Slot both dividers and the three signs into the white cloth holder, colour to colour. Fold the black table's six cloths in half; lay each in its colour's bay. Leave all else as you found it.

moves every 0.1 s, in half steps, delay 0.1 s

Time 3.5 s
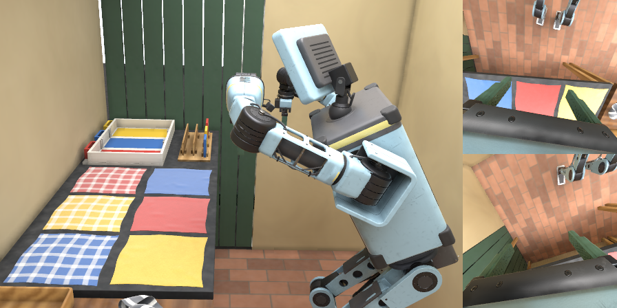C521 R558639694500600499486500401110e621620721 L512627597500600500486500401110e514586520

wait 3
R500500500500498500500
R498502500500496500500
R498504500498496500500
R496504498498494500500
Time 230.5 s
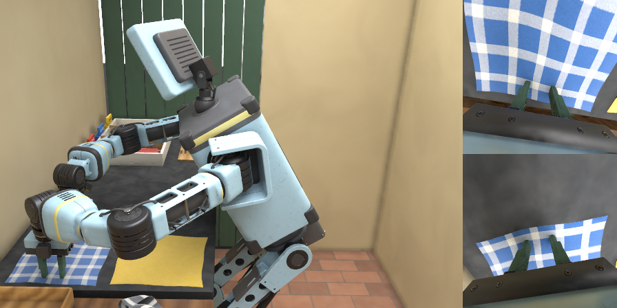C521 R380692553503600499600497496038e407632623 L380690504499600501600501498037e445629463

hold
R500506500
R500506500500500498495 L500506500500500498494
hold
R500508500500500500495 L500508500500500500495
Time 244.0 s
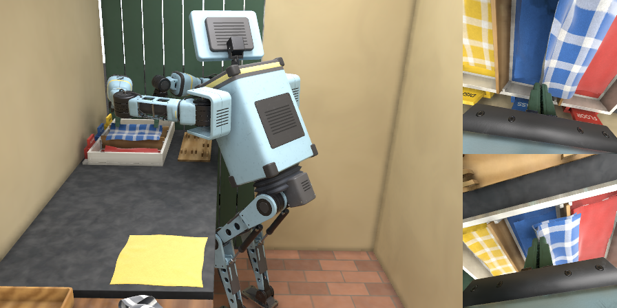C521 R411666767487599498498497400002e486621804 L365665765487599502499502400002e394617690

R499526518 L499526520
R499524518 L499526518502500502500
R501524518 L499524518
R501526518 L499524518
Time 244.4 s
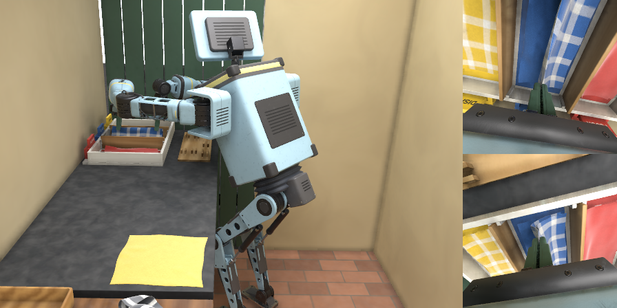C521 R411672771487599498498497400002e487624805 L365670770486599502499502400002e395620695

R499526518 L501526518
R499526516 L501526520502500502500
R501524516 L499524518
R501522516e507504509 L499522516
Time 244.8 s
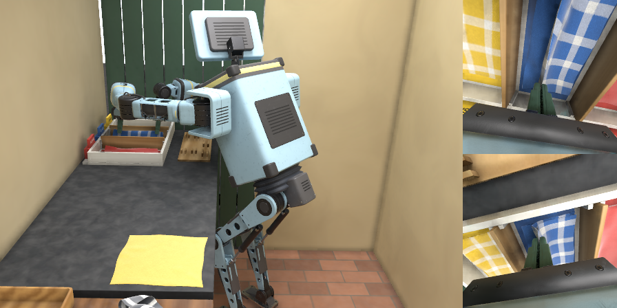C521 R411678775487599498498497400002e488627807 L365676774486599503499503400002e397622699

R501518512 L499518512
R499514510 L499516510502500500500
R499516510 L499516510
R499516510 L499514510
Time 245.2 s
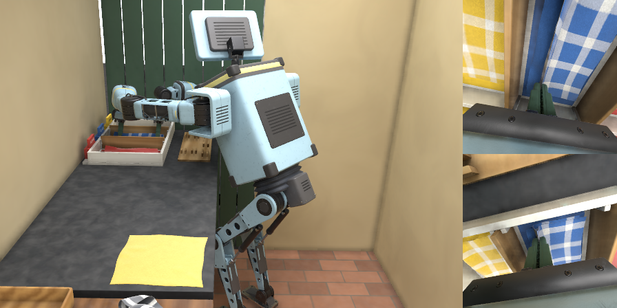C521 R412682777487599498498498400002e489628808 L365680777485599504499504400002e398624702

R501514508 L501512510502500502500
R502510506 L499512508
R500508504 L500508506
R500506504 L500506504
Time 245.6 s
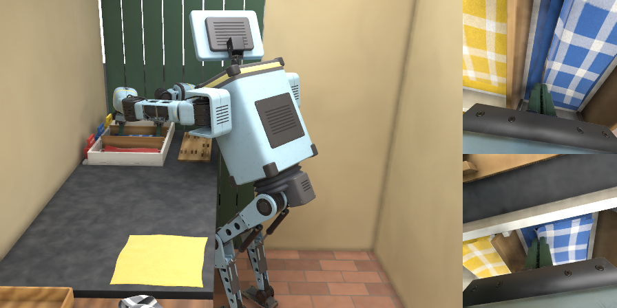C521 R412685779487599498498498400002e490630809 L365683779485599505499505400002e399626703

hold
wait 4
L498502500
hold
R500502500
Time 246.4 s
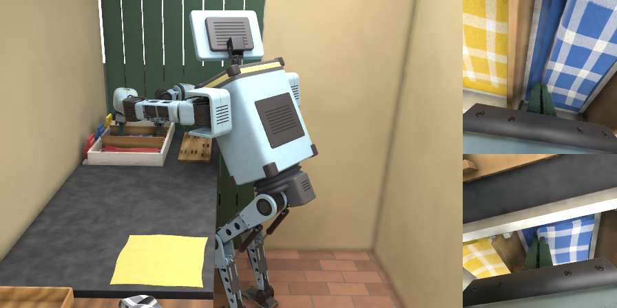C521 R412686780487599498498498400002e490630809 L365684780485599505499505400002e400626704

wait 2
R500500500498500500514 L498502498500500498514
hold
L500500500500500500500
hold
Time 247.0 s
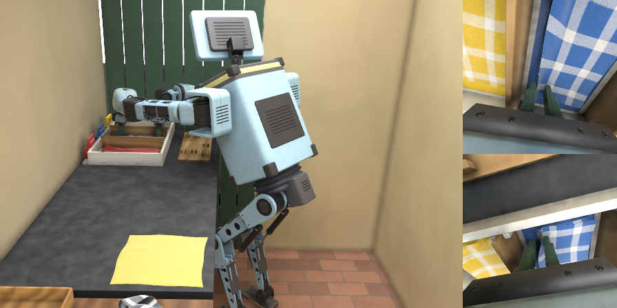C521 R412686780487599497498497400016e490631809 L365684779486599505499505400016e400626704

hold
R500494502 L500496502
R500488502 L500490502
R500482504 L500480502
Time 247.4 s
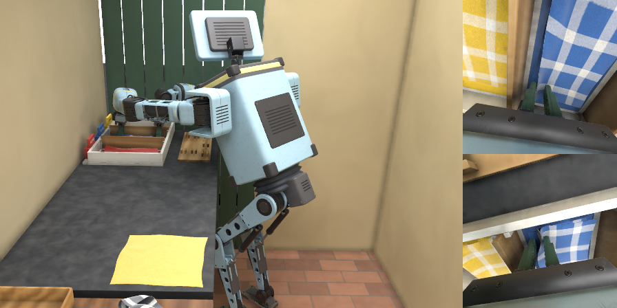C521 R412685780487599497498497400016e490630809 L365683780485599505499505400016e400626704

R500476504 L500474502
R500474504 L500472504
R500474504 L502472504
R502470500502498500500 L502470498500498500500
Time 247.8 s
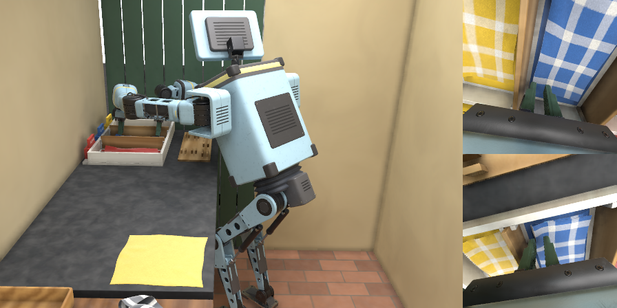C521 R412680781487599497498497400016e490628810 L365678780485599505499505400016e400623705

R502464494502494500504 L502466494500494498504
R505462488500492498500 L503460486500492498500
R507462486500490498504 L507460482500490498500
R509464487502488498500 L510464477500488498500
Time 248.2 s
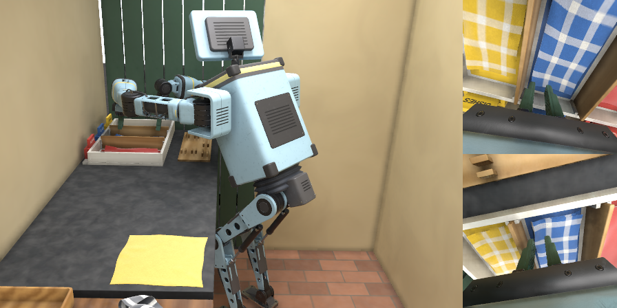C521 R412672779487599497503497400023e490625810 L365670778486599504504505400020e399620703

R515470487502486496504 L514468473500484496507
R515482491500478496500e498484502 L525480462500478496500
R512490497500472494505e500484502 L531490454500472494504
R512494497502470494500e502490502 L534496448500470494500
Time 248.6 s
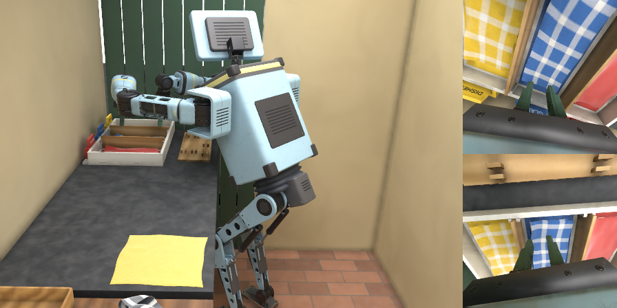C521 R415666777490599496517498402031e490621810 L370664771488599503518505402031e396617696

R512496497502470494504 L536500448500470494504
R514498499502470494500 L538502449501470492500
R514498499500470496504 L538502447501468492504
R516500499500468496500 L538500447500468494500
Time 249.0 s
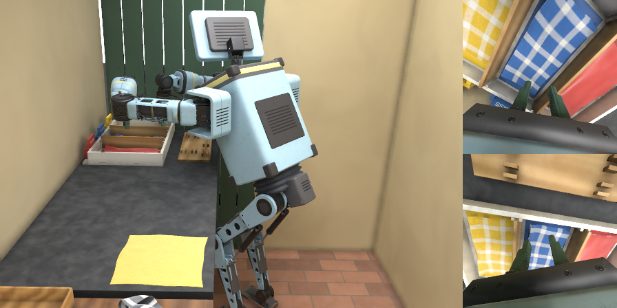C521 R418666776494600496539498408040e490619810 L378664759492600502541505409039e393619684

R516500499502468494504 L538500449500470494505
R516500501502470494500 L538502449501470492500
R516500501502470494503 L538502449501470492503
R516500501502474494500 L533500454500474494500
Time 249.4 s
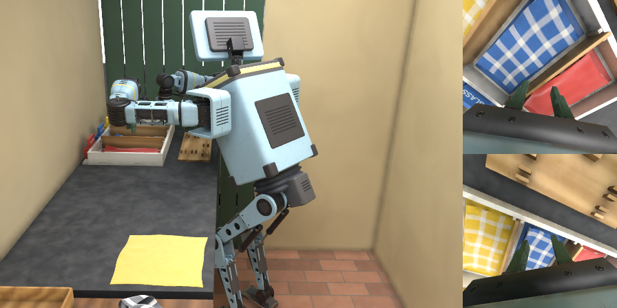C521 R421665776498600495560497420047e490619811 L386664748496600501561503421047e391620672

R514500499502478496500 L529500460498478494500e501496462
R508500499500482498500 L520500471498482496500
R504500500500488498500 L513500483500488498500
R502500500 L507500492500494498500
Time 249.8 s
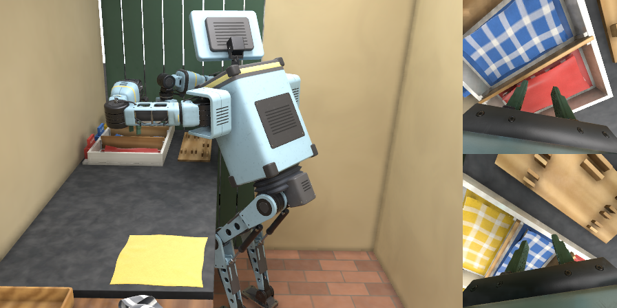C521 R424665776501600496572497431047e491619812 L392664740499600501573501432047e391620663

hold
L500500500
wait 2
B499502501
B496504504
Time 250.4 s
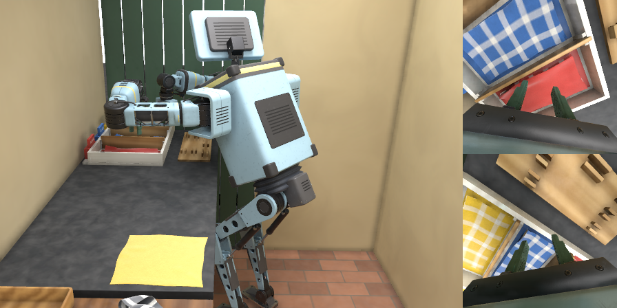C521 R424665776502600497573496431047e491619812 L392664740500600501574500433047e391620662

B493507507
B491511510
B488514513
B486516516
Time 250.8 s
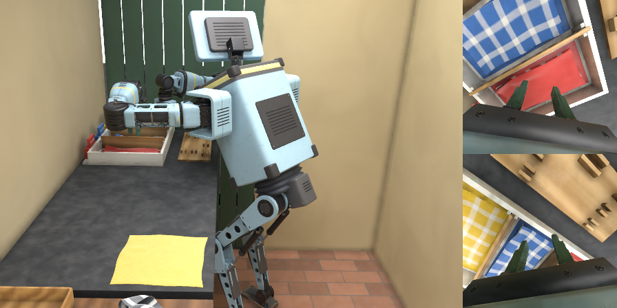C521 R423665770501600496574496433047e489619807 L392664733500600501575500434047e392620656

B483518518
B481521520
B479524523
R500500498 B476526525
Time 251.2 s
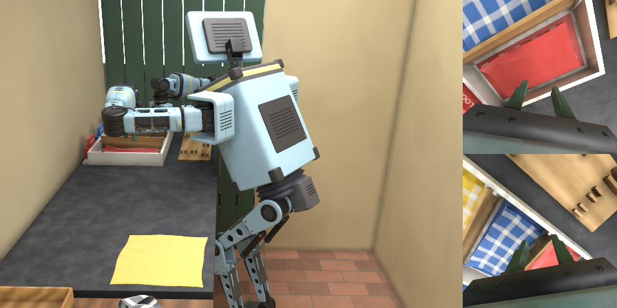C521 R419665754502600496577496437047e483619794 L390664715500600501579500438047e395620638

B474528527
B473530529
B471532531
B470533532
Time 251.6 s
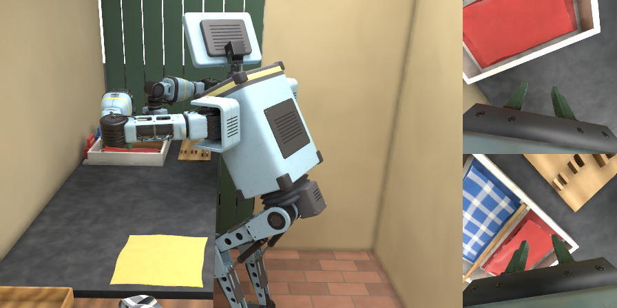C521 R416665728502600497582496443047e477619773 L390664687500600501583500445047e401620610

B468534534
B467536535
B466537536
B465537536
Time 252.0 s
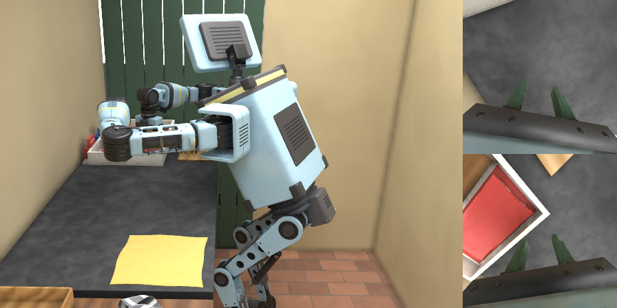C521 R415665695502600497588496452047e470619747 L393664652500600501589500454047e413620577

B465538537
B465538537
B465538537
B465538537
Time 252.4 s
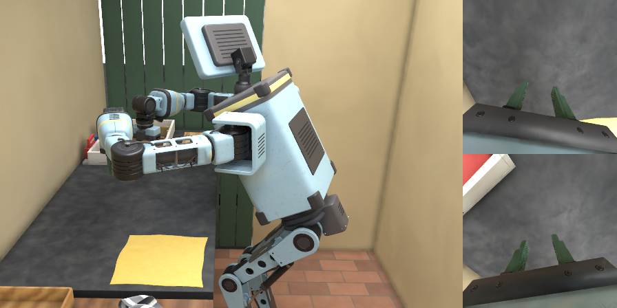C521 R418665660503600497593496462047e467619717 L401664614500600501593500464047e429620542

B465537537
B466537536
B467536535
B468535534
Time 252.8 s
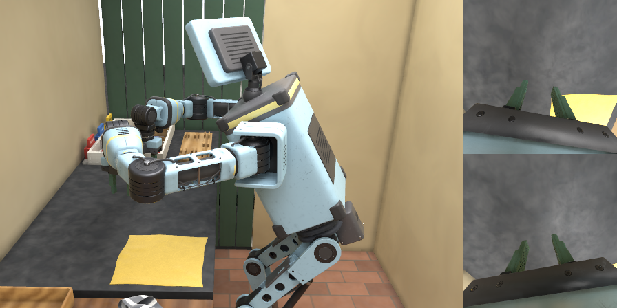C521 R424665625503600498596496473047e467619688 L413664578500600501597500475047e448620509

B469533533
B471532531
B473530529
B474528527
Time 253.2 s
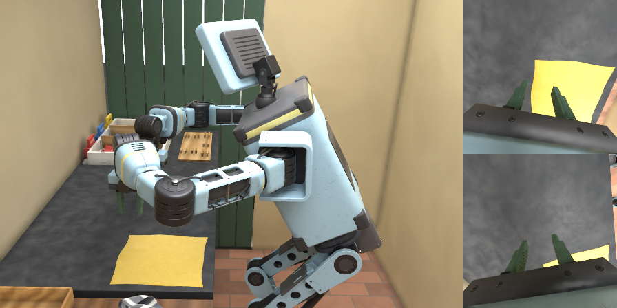C521 R434665595503600498598497483047e469619661 L427664547500600501599500485047e469620482

B476526525
B478524523
B481522521
B483519519
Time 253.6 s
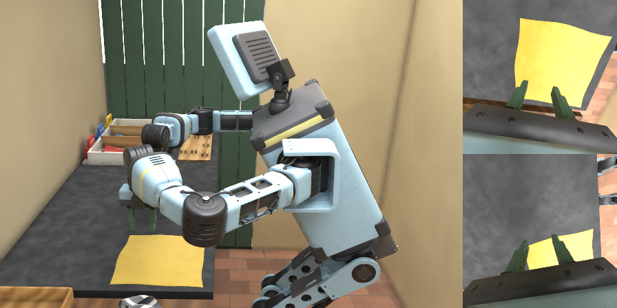C521 R443665572503600498599497491047e473619641 L440664523500600501600500492047e487620462

B485517516
B488514513
B491511510
B493508508
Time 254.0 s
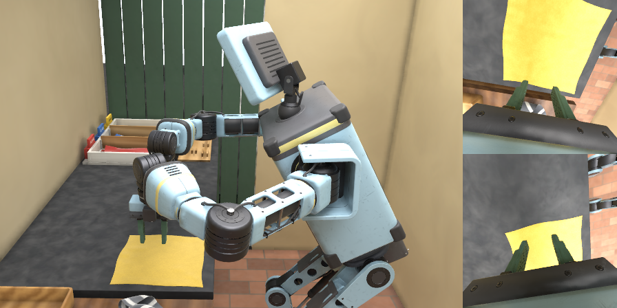C521 R450665557503600499600497496047e477619628 L450664509500600501600501497047e499620450

B496505505
hold
hold
hold
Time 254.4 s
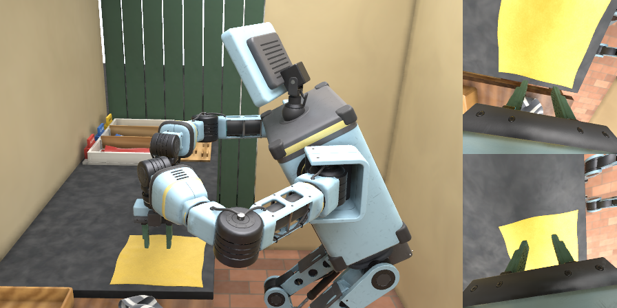C521 R452665553503600499600497497047e478619624 L453664504500600501600500499047e503620446

hold
hold
R500510500 L500510500
R500522500 L500522502
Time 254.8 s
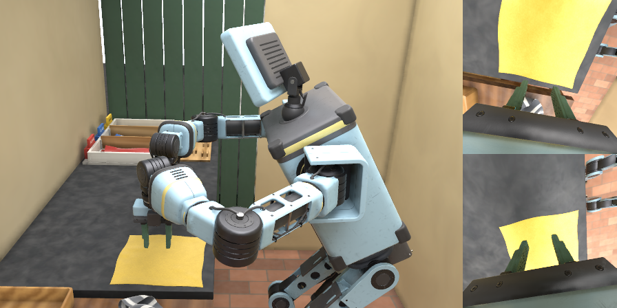C521 R452665553503600498600497497047e478619624 L452664505500600501600500499047e503620447

R500536500 L498536502
R500546500 L498546502
R500552500500502502500 L498552502500502500500
R500552500 L498552502
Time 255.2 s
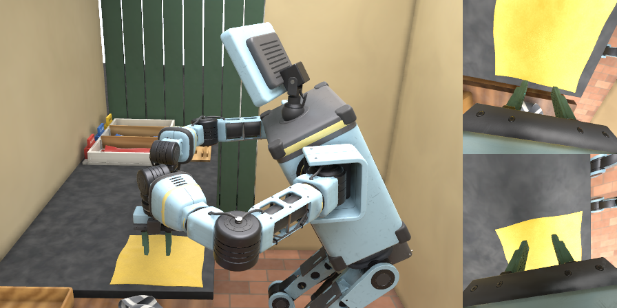C521 R452673553503600499600497497047e478623625 L452672505500600501600500499047e503623447

R500550500 L498552502
R500548500 L500550502498502502500
R500538500 L500538500
R500526500 L500526500500500500500
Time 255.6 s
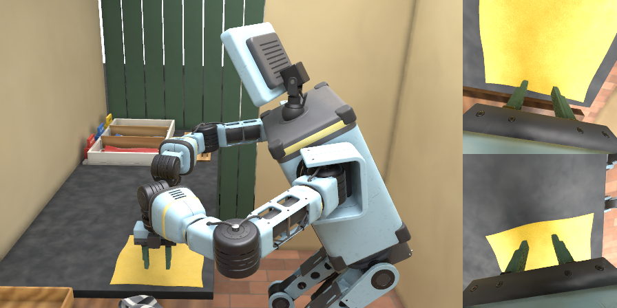C521 R452684553503600499600497496047e479630625 L452683505499600500600501498047e503628447

R500518500 L500520500
R500516500 L500516500
R500512498 L498510500
R500508498 L500508500
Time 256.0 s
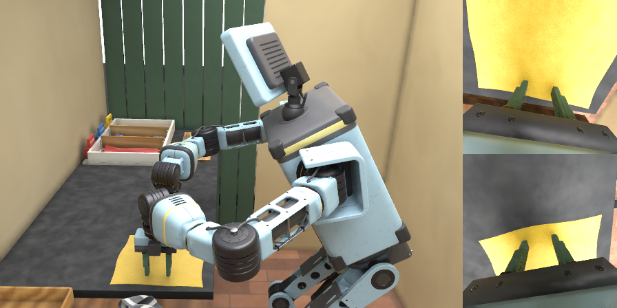C521 R452689553502600499600497496047e479632625 L451688505500600500600500498047e503630448

R500504500 L500504500
hold
hold
hold
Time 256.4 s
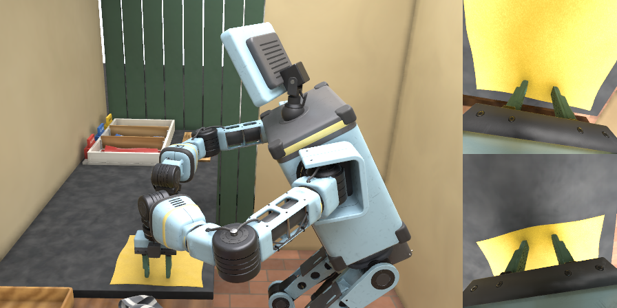C521 R452690553502600499600497496047e479633624 L451689505499600500600501498047e503631448

hold
hold
L500500502
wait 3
R500504500502502500500 L500502500
R500510500502502502500 L500510498500498498500
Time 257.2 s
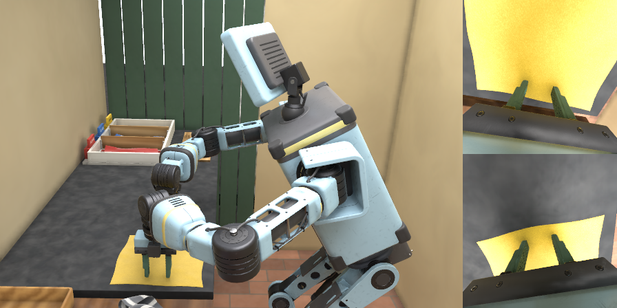C521 R452690553502600499600497496047e479633625 L451689506499600500600501498047e503631448

R500512498502502502500 L502514498
R500510500 L502510498
R500508500 L500508500
R500508500500500500503 L500508500
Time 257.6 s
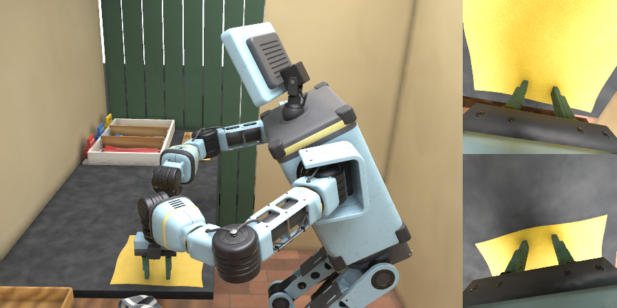C521 R452691553501600500600499495046e479633624 L451690505500600500600500499047e503631448

R500508500500500500503
hold
R500506498500500500497
L502506500
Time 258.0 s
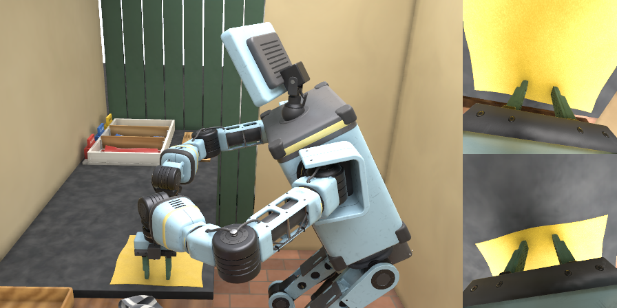C521 R452691553502600500600498495049e479634624 L451690505500600500600500499047e503631448

hold
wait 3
R500506500500500500503
L500506500502500500500
hold
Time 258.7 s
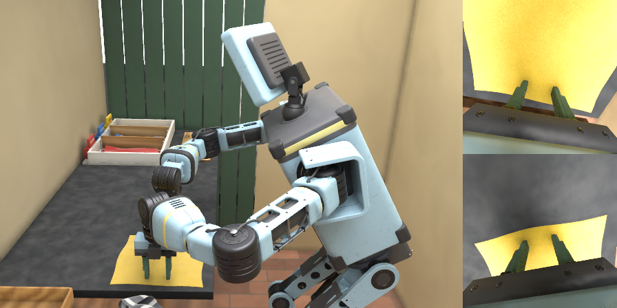C521 R452691553502600500600498495047e479634624 L451690505500600500600500499047e503631448

L502508500
R500508500500502500494 L502508500500500500496
hold
L500506500
